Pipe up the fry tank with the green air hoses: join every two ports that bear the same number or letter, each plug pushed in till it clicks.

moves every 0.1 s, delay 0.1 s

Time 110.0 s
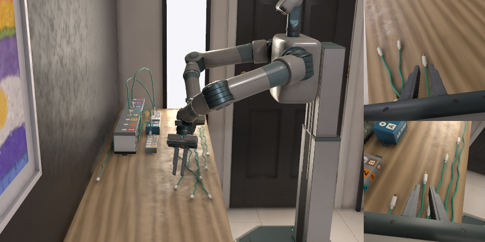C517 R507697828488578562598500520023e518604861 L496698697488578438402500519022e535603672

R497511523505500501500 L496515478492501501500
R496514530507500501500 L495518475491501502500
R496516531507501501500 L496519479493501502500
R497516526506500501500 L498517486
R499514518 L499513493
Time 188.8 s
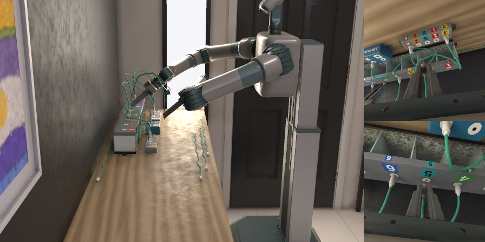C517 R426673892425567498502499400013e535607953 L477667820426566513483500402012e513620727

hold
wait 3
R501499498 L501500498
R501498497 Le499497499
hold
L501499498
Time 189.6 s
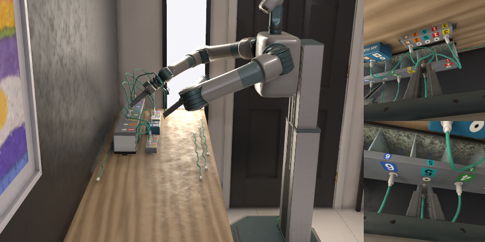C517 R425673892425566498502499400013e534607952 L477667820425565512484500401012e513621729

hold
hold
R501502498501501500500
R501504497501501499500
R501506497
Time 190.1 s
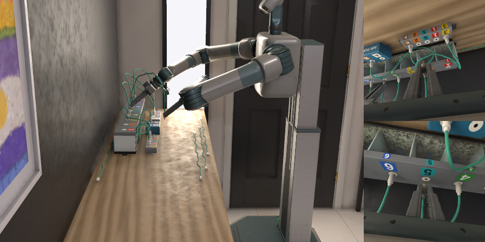C517 R425673891425566498502500400013e534608952 L477667820425565512484500401012e513620728

R501505498
R502506500
R502506500500500499500
R502506500
hold
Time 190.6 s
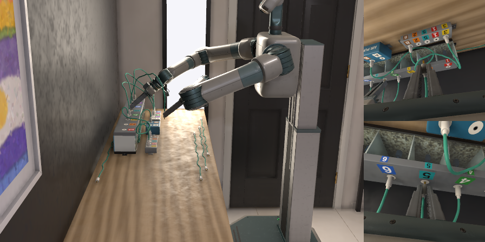C517 R425675891426567499501500400013e533609951 L477667820425565512484500401012e513620728

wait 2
R502509500500500498500e496499496
R503513501500500497500
R504517501500500496500
R504520501500501495500
R505524502500501494500
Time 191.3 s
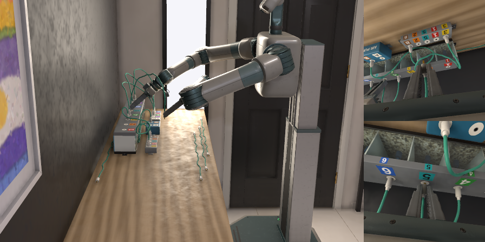C517 R425676891426567499502500400013e533609951 L477667820425565512484500401012e513620728

R505528502501501493500
R506532503501501492500
R507535503501501491500
R507531503500501491500
R507530503
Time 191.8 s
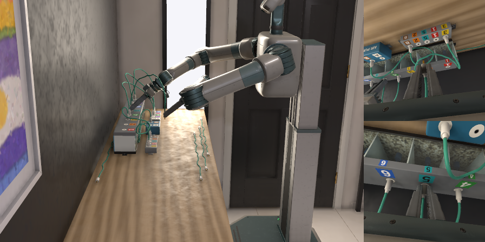C517 R425678891426567500501500400013e532610950 L478667820425565512484500401012e513620728

R506523502500500493500
R504515501500500496500
R503507500500499498500
R501500499500499500500
R501498499
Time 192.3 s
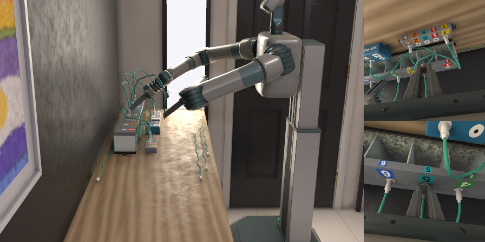C517 R425678891426567499501500400013e533610950 L477667819425565512484500401012e513620728

hold
hold
R501498499500500501500
hold
hold
hold
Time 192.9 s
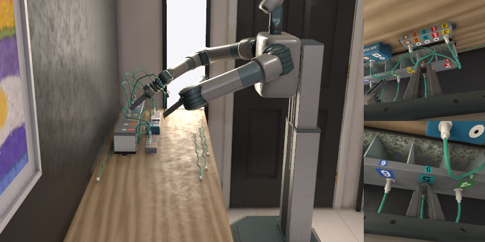C517 R425678891426567499501500400013e533610951 L477667820425565512484500401012e513620728

hold
R501498499500500500510 L502506497
R502498499 L503515495500501500500
R504496499 L503531491500502500500
R507494499e500496502 L502545488500504500500e515521482
R514489499e503493506 L495552489500505501500e515521481
R521485499e507492510 L486552491500505501500e513517484
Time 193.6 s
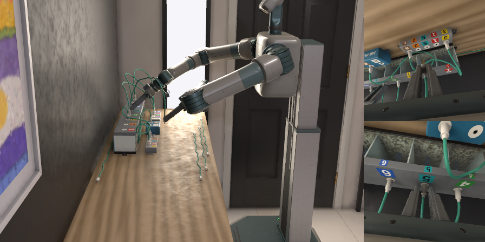C517 R426677891426567499501500400023e533609951 L477675818425565513482500402012e516624726

R533482499e514492515 L473544497500505500500e508511491
R543482499e519493519 L464534501500504500500e503505497
R554483500e524494522 L459522504e499500503
R561485500e527495523 L460514504e496497507
R566485499e529494524 L468507503
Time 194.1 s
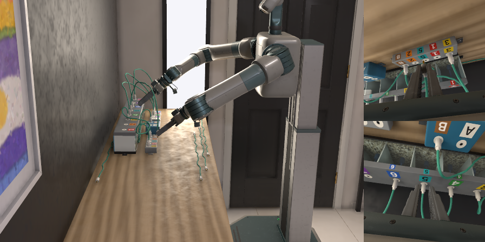C517 R439671891426567499501500400023e540606958 L467692817426565518476499403012e519629722

R568486499 L477504502
R567486499 L487501500
R563487499
R551489499
R537492499
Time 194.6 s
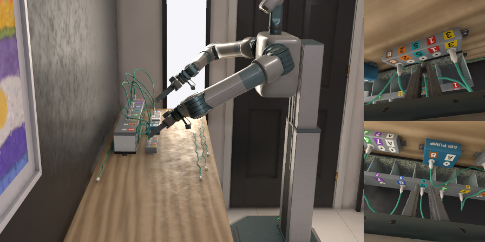C517 R463666892426567499501500400023e552604967 L457695818426565518476499403012e517628724

R522495499
hold
hold
hold
hold
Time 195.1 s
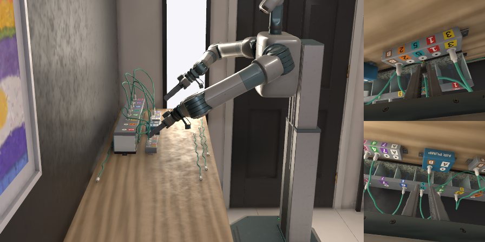C517 R475663892426567499501500400023e556604970 L457695818426564518476499403012e517628724

L502499500
hold
L502499500
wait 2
L501501500500501499500
L501504500
L501505500
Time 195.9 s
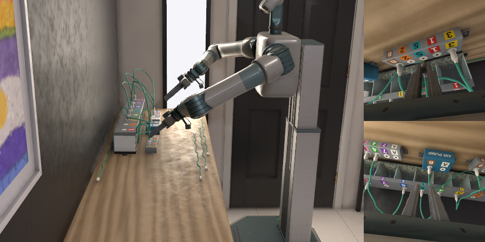C517 R475664892426567499501500400023e556604970 L457695818426565518476500403012e517628725

L501506499
L501507499500500499500
L502507498
L502505499
hold
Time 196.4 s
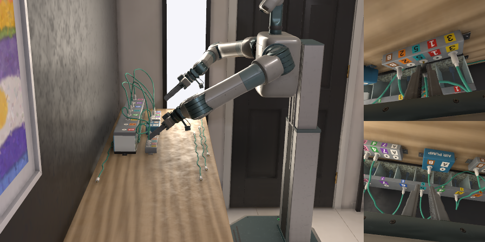C517 R475663892426567499501500400023e556604970 L457697818426565518475500403012e518629725

L502504499
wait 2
L503508498500500497500
L503513497499500496500
L504518496499499495500e500503504
L505523495498499495500e500503505
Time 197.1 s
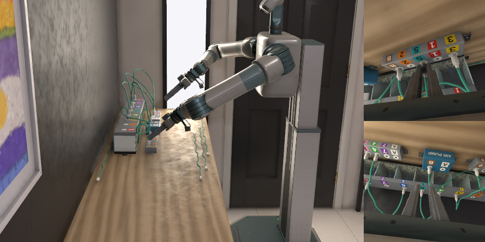C517 R475663892426567499501500400023e556604970 L457698818427566519475500403012e518629725

L505527494498499493500
L506530493497499492500
L506528493
L506527493
L505521495498500494500
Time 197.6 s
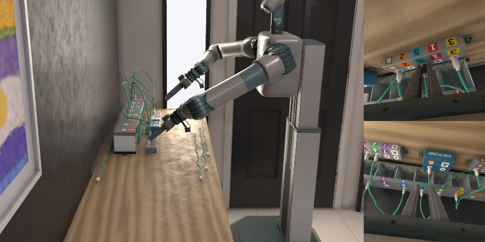C517 R476663892426567499501500400023e556604970 L457699818427566518476500403012e518630725

L504514496499500496500
L503506498500500498500
L502500500500500500500
L502498500500500501500
hold
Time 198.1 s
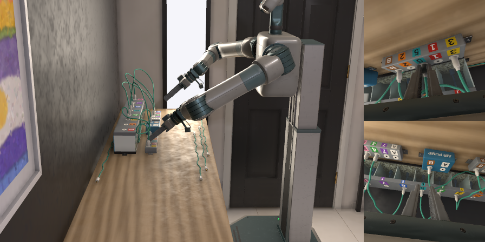C517 R475664892426567499501500400023e556604970 L457699818427566518476500403012e519630725

hold
hold
hold
hold
R503501497500498499500 L501498500500501500510
R506503494500496496500 L502498500
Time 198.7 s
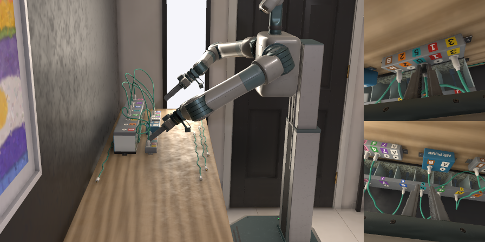C517 R475663892426567499501500400023e556604970 L457699818427565518476500403012e519631725

R511507489501492492500 L504496498e498496499
R514510484502488488500e495489499 L507494497e498496498
R518512480502485486500e493486498 L512489496e499494494
R519513479502483484500 L518483495500501499500e499491491
R521514479503482483500 L524476495499504495500e496481488
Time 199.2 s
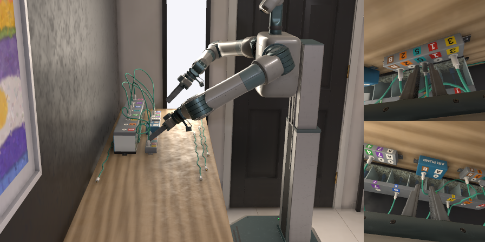C517 R479667888435575492513501401023e555601970 L459698818427566519475500403022e518629724

R521514479504482483500 L529470497497508491500e493470485
R522514479505482483500 L532465499496511487500e489457486
R522513479506482483500 L534463499494514484500
R522513481507482484500 L535463496493516483500
R522513481508482484500 L535466492492517482500
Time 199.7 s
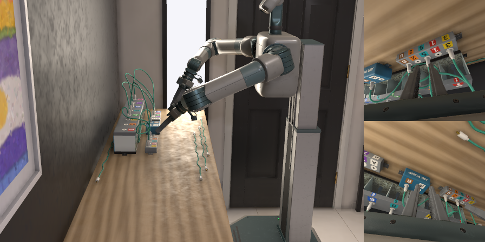C517 R487673880457589483537500407023e550597967 L470686817438575523465500406022e516617718

R522512482508482485500 L534476482491517482500
R522512482509482485500 L532487470490517483500
R522512483510482485500 L531498459489517483500
R521512483511482486500 L530504452489517483500e511467470
R521512483511482487500 L529507448488517484500
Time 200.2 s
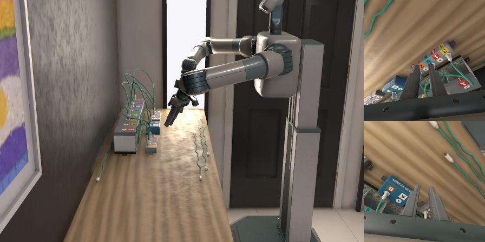C517 R495678873481597486560500420023e539595959 L483678809463590524444499417022e515599710

R521512484512482487500 L528507447487516485500
R521512485513483488500 L528508446486516485500
R520511486514483488500 L528508445485516486500
R520511486514483489500 L527508445485517486500
R519511486514482490500 L527507445485517487500
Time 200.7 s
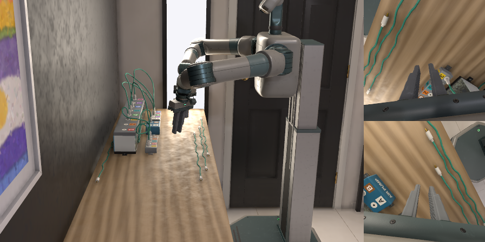C517 R503683867499600499576500435023e525595945 L493681790485598515428499431022e520589700

R519511486515482491500e468502451 L526507445484517488500e505488492
R518511487515482491500e470503449 L527507445483516489500e504489494
R516511489516482492500e472504447 L526506444482516490500e503490497
R514512490516482493500e475507446 L526506444482516491500e502493497
R513513491516482494500 L525505444482517492500e502495498
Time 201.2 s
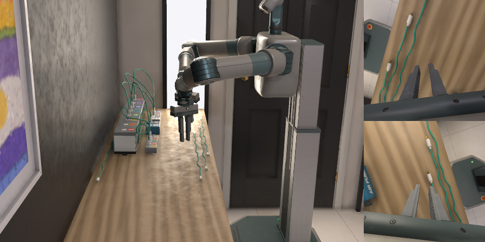C517 R510688862510597521590500456023e513596926 L503684768503600495414500449022e523585695

R512513492516483495500 L524505444481517493500e501497499
R512513492517483496500 L523506445481517494500e500497500
R511512493517482497500 L522507446480516494500e498502503
R510511492517482497500 L519511450480516495500
R509510492516484498500e492510462 L517516454480516496500e498525503
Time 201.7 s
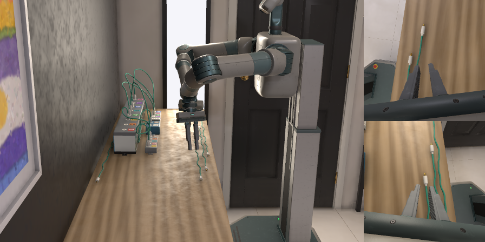C517 R515694858508588548598500482023e505600903 L514687743509594466404500473022e524583694

R507509494513487499500e495512456 L515521459481516497500e497530507
R505506496509490500500 L514523464482515498500e494529510
R503504497506494500500 L511520472485513499500
L508514481489509500500
L504507490
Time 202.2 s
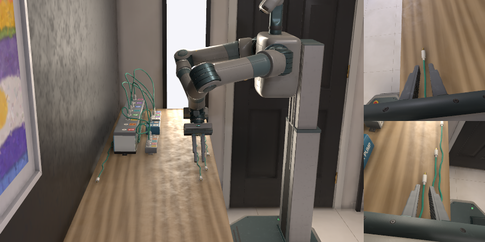C517 R518697855500578563600500500023e503605887 L520695726504581442400500495022e523592696

hold
L501500499499501500500
L501499500
hold
L501499501
hold
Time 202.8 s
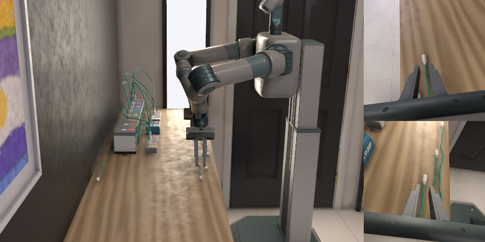C517 R518698855500577563600500501023e503605886 L521698724501578438400500499022e522594698

hold
R502500503 L501499502
L500499502
hold
R501499502
L501499501
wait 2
